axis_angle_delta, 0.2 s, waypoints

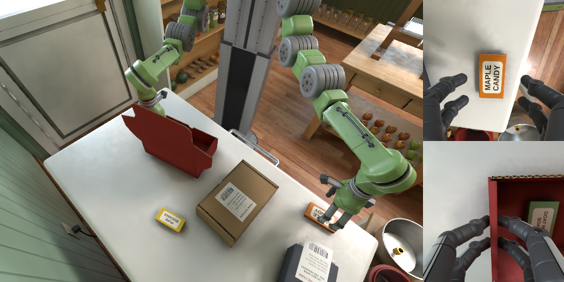R 558 -91 949, -1 0 -100, -1 100 0, 3, tips 19 -9 146, 18 10 146, -18 10 146, -18 -9 146. L 545 566 964, 0 0 -100, -100 9 0, 77, tips 18 47 147, 18 -46 147, -18 -46 147, -18 47 147. Base. Camera 938 323 1623, -53 -25 -81, -48 88 5

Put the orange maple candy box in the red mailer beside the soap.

right position: 0.0 0.0 0.0; rotation: 0.18 -0.78 -0.60 0.1; gripper: 0.0; thumb: 0.0 1.9 -1.0; index: 0.0 -2.7 -1.5; middle: 0.0 -2.7 -1.5; ring: 0.0 2.6 -1.5
left position: 0.3 0.0 -4.8; rotation: -0.87 0.10 0.49 0.2; gripper: 6.8; thumb: 0.0 -0.5 0.0; index: 0.0 0.4 0.0; middle: 0.0 0.5 0.0; ring: 0.0 -0.5 0.0
base: 0.0 0.0 0.0
